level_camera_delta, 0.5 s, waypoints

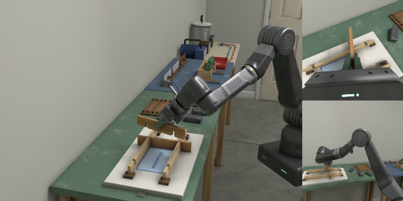R 36 552 1208, -52 76 38, 59 0 81, 9. Base. Camera 673, 0 35 94, 100 -1 0

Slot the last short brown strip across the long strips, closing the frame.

R467512344500462500491
